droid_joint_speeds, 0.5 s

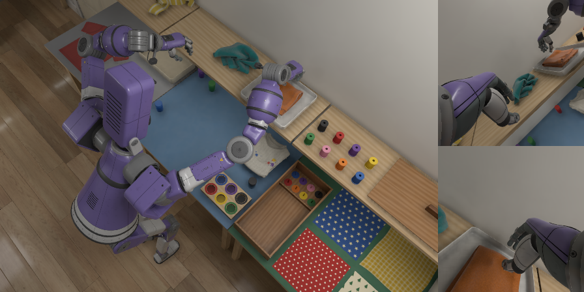R joints 132 26 -76 50 68 -70 25, 735 -200 1233, 21 0 -98, 98 0 21, 32, tips 16 23 124, 21 70 125, 4 70 125, -12 71 121. L joints 137 55 -66 119 77 -85 51, 489 146 1283, 33 -8 -94, -91 23 -34, 29, tips 15 -25 124, 21 -69 125, 4 -69 125, -13 -69 122. Torso joints 431. Base. Camera -102 -640 2353, 33 33 -88, 72 -70 1

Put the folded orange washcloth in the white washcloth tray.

[0.01, 0.31, 0.04, 0.68, -0.10, -0.15, 0.34, 0.66, 0.000, 0.000, 0.000, 0.000, 0.000, 0.000, 0.000, 0.000, 0.000, 0.000, 0.000, 0.000, 0.00, 0.00, 0.00, 0.00, 0.00, 0.00, 0.00, 0.69, 0.000, 0.000, 0.000, 0.000, 0.000, 0.000, 0.000, 0.000, 0.000, 0.000, 0.000, 0.000, 0.000, 0.000, 0.000, 0.000]
